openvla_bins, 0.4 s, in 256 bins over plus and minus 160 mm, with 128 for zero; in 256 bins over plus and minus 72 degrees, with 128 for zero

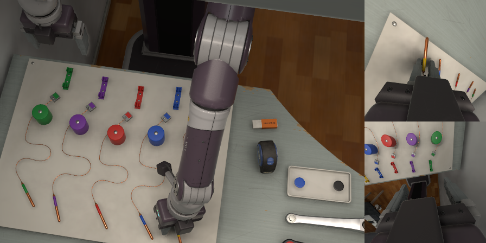R -263 -168 1035, 0 34 94, -99 -13 5, 94. L -27 236 1083, -22 52 83, -93 14 -33, 21. Base. Camera 1117, 0 -34 -94

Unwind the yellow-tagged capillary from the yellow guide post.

128 128 128 128 128 128 255 131 120 114 128 128 128 56 128 128 128
